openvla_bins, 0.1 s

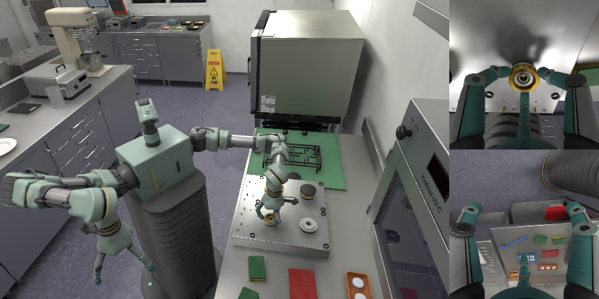R -285 319 812, 5 80 60, 73 -44 53, 142, tips 0 -82 147, 71 41 147, -71 41 147. L 198 294 1225, 1 80 60, 34 56 -75, 52, tips 0 34 146, 30 -16 146, -29 -15 146. Base. Camera 1080, -5 -80 -60

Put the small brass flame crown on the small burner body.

128 128 128 128 128 128 255 128 128 128 128 128 128 128 128 128 128 128 128 128 128 128 103 128 129 128 129 127 128 127 127 128 128 128 128
